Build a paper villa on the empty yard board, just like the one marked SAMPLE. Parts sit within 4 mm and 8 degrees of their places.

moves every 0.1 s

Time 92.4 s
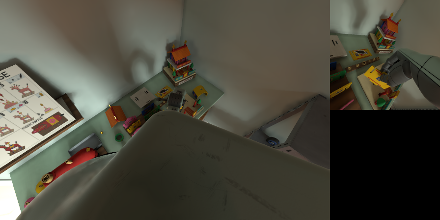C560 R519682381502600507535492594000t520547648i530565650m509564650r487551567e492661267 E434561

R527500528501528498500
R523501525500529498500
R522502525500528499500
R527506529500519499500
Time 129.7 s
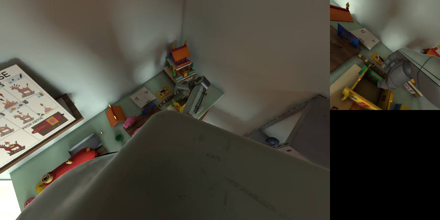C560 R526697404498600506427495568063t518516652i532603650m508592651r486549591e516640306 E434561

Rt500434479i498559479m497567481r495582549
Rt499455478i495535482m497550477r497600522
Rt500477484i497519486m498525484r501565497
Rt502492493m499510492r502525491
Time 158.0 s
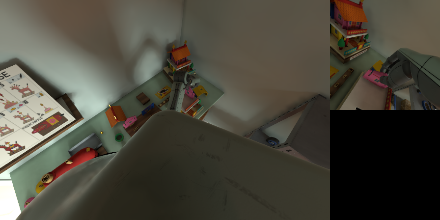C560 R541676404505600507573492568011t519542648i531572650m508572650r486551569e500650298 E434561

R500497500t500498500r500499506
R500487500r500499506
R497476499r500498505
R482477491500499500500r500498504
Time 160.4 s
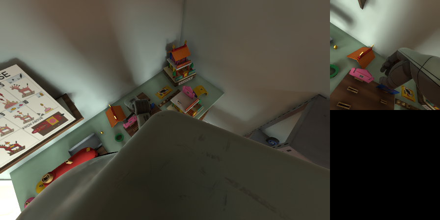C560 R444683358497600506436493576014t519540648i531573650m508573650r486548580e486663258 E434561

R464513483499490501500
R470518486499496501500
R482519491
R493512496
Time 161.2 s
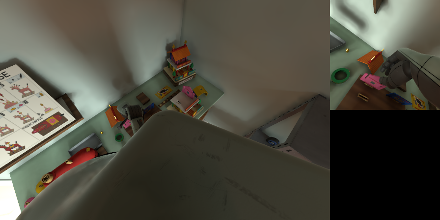C560 R433691353495600505431493572014t519540648i531573650m508573650r486548580e486663254 E434561

R499518500t500501500i500497499m500499500
R500522500500500501500t500504500i500494499m500496500
R500519500t500504500i500495500m500496500
R500511500t500504500i500496500m500495500
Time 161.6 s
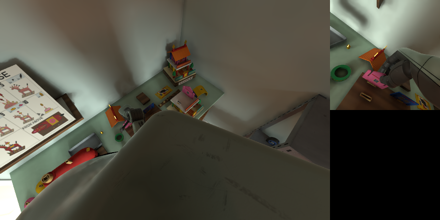C560 R433700353495600505431493572006t520543648i531568650m508569650r486548580e486663252 E434561

Rt500504500i500496500m500495500
R500500500t500504500i500495500m500495500
Rt500499500i500495500m500495500
Rt500505498i499499499m500499499r500500499
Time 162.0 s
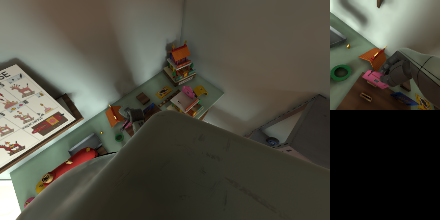C560 R433700353495600505431492572002t519543649i531564650m508564650r486548580e486663252 E434561

Rt501512496i498497498m500497498r500500497
R500499500t502517494i498496497m500496496r500500496
R501488500i499494497r500500496
R505477501i499493498m499494497r500500496
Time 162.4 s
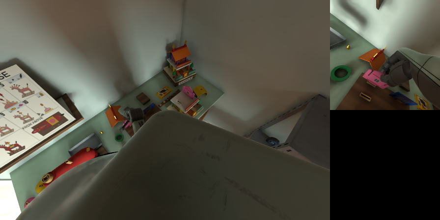C560 R434696353495600506431492572000t520547648i531565649m509565649r486548575e486663252 E434561

R519474507t501513496r500500497
R534477514500502500500i498492497m499493497r500501497
R538482515500510500500r500501497
R536486514499519500500
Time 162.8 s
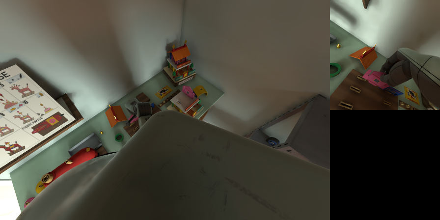C560 R447687358494600506439492579000t519547648i530565650m508565649r486549571e486663255 E434561

R535488513500525499500r500501497
R537489514500527499500
R540489515500528499500
R544488517500528499500r500502499
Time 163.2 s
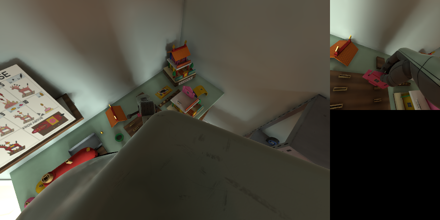C560 R464682365497600507475492597000t519547648i530565650m508565649r486550568e487663255 E434561

R546488518500526499500
R546488518500524499500
R547487518500524499500
R547487518500524499500
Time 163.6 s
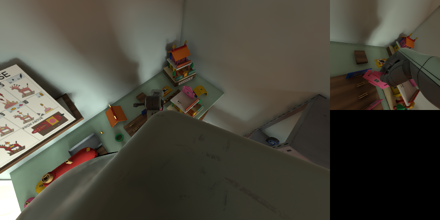C560 R484676373500600507511493599000t519547648i530565650m508565649r486552568e487663261 E434561

R544489517501525499500
R540490516500527499500
R535491514500528499500
R533492514500528499500
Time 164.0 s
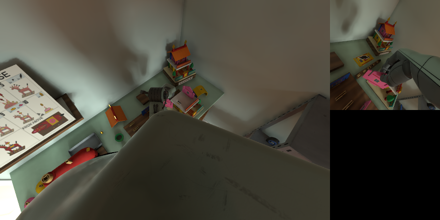C560 R501672379502600507549493587000t519547648i530565650m508565649r486552568e488661271 E434561

R531493513500527499500
R532493512500525499500
R537493514500515498500
R542494516500505498500
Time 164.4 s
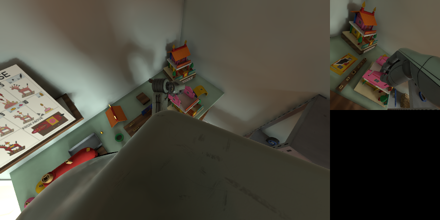C560 R517669386505600506572492569000t519547648i530565650m508565649r486552568e490658282 E434561

R534501513500501499500
R521508508
R509507503
R502502501
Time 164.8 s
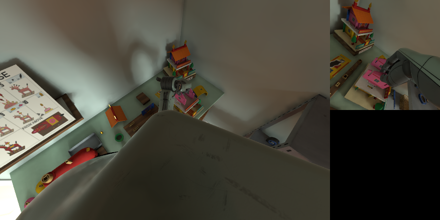C560 R525671389505600506572492569000t519547648i530565650m508565649r486552568e493656285 E434561

hold
hold
R500502500
R500503500500501500500
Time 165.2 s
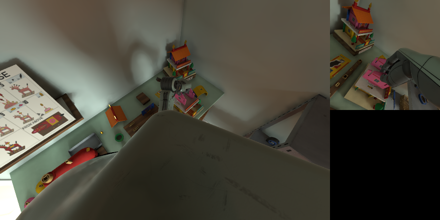C560 R525672389505600506572492569000t519547648i530565650m508565649r486552568e493656285 E434561

R500504500
R500504500
R501505500
R501505500
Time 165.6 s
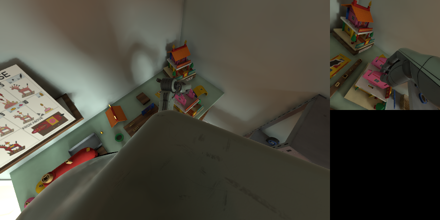C560 R525674389505600506572492568000t519547648i530565650m508565649r486552568e493656285 E434561

R500504500
R499504500
R500504500
R500505499
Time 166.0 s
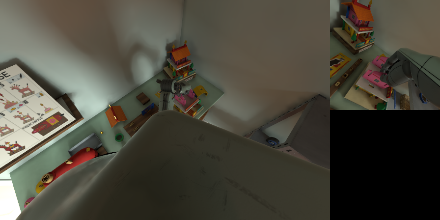C560 R525676389505600506572492568000t519547648i530565650m508565649r486552568e493657284 E434561

R500504499
hold
R500501500
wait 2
R500500500t501507498i500497499m500497499
Rt500499500i500499500m500499500
Ri500501500m500501500
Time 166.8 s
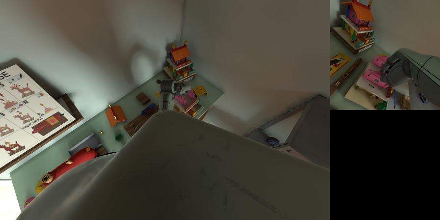C560 R525676389505600506572492568000t519546648i531565650m508565650r486552568e493657283 E434561

hold
Rt500500499i500501500m500501500
Rt500499500i500501500m500502500
Rt500495500i500505500m500505500
hold
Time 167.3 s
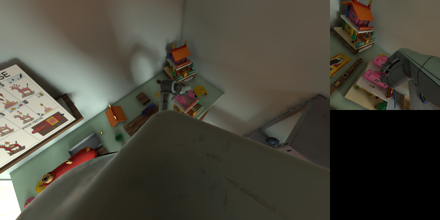C560 R525676389505600506572492568004t519544648i530567650m508568649r486552568e492657283 E434561

Rt500497500i500504500r500499503
R500497500i500502500m500502500r500499506
R500486500r500499506
R498476498i500501500r500499506
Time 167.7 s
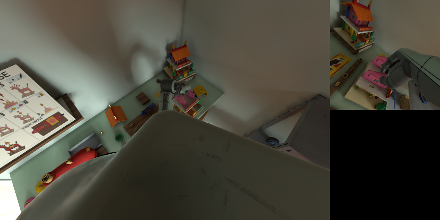C560 R525674389505600506572492568013t519540648i530572650m508572649r486551573e493657284 E434561

R491479490500494501500r500498505
R483489482500487501500r500498505
R482498480500480500500
R484503482500474500500
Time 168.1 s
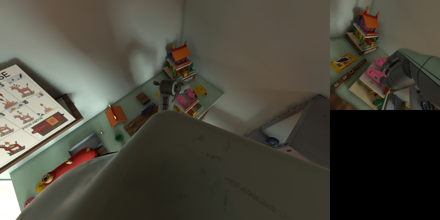C560 R519668383504600507559492580013t519540648i530572650m508573649r486548579e492659279 E434561

R485507483500471500500
R484509482500470500500
R482510480499470500500
R480511478500471500500
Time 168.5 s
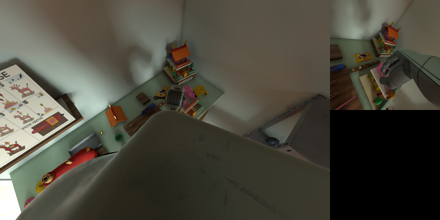C560 R512672374502600508518492598013t519540648i530572650m508573649r486548580e492661268 E434561

R479512477500471501500
R479512477499471501500
R483510481499471501500
R486509486499471501500
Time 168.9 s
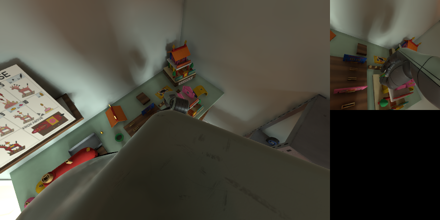C560 R504676366499600508480492598013t519540648i530572650m508573649r486548580e492662261 E434561

R489508489499470501500
R490509489500471500500
R487515486500476500500
R484524483499482501500
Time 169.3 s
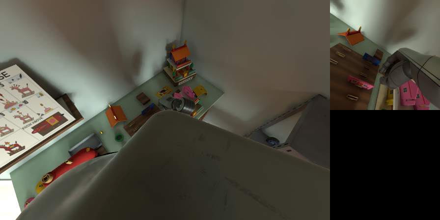C560 R498680360497600507440492580013t519540648i530572650m508573649r486548580e493662262 E434561

R484535483499491501500
R487543486
R492540491
R497530496500500500500
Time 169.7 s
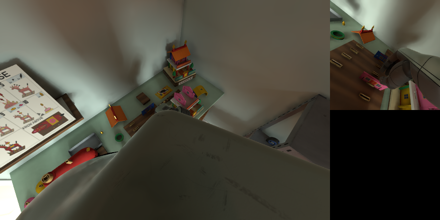C560 R492698353495600505431493572013t519540648i530572650m508573649r486548580e490663254 E434561

R500516499
R500505500
R500500500
hold
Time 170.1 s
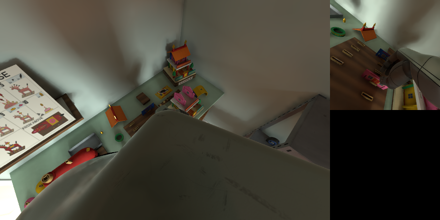C560 R492702353495600505431493572013t519540648i530572650m508573649r486548580e489663252 E434561

R500501500
R500508500
R500515500i500499500m500499500
R500518500t500503500i500496500m500496500
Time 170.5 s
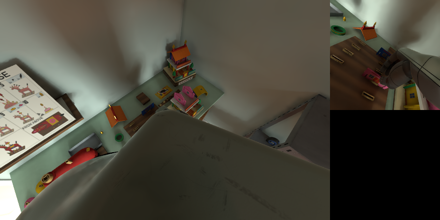C560 R492706353495600505431493572013t519540648i530572650m508572649r486548580e489663252 E434561

R500516499
R500510499t500503500i500496500m500496500
Rt500503500i500496500m500496500
Ri500496500m500496500
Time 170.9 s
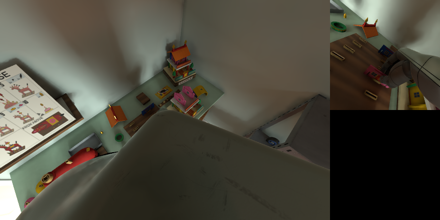C560 R492710353495600505431493572005t519544648i530567650m508567650r486548580e489663251 E434561

Rt500503500i500495500m500495500
Rt500499500i500499500m500500499
Rt501506498i499498499m500499499r500500499
R500498500t501512496i499496498m499496498r500500496
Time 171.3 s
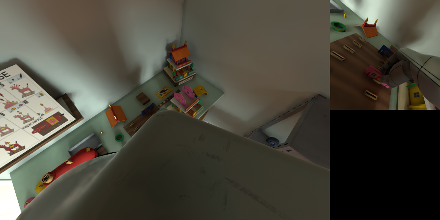C560 R492710353495600505431493572002t519544648i530565650m508565649r486548580e489663251 E434561

R500488500t502515495i499494497m499494497
R501475501t502513496r500500496
R502461501i499494498m500494497r500500497
R503453502r500500497
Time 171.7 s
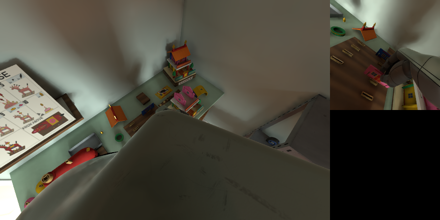C560 R492702353495600506431493572000t520546648i531565649m508565649r486548575e490663253 E434561

R505450504t501512496r500501497
R508449506r500501497
R512450510
R516452513r500501497
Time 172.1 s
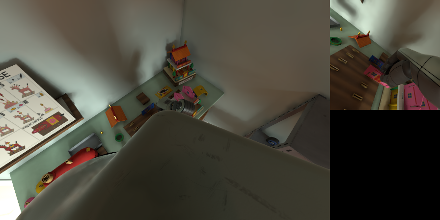C560 R496678356496600506432493572000t520546648i531564650m508565649r486549571e494662263 E434561

R522456516
R527460520
R532467524r500502498
R536475527
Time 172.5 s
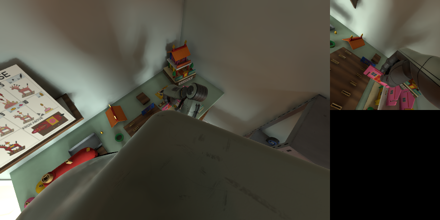C560 R505662363495600506431493572000t520546648i531564650m508565649r486550568e504657281 E434561

R539482529
R540487529
R541491530
R541495531501500500500
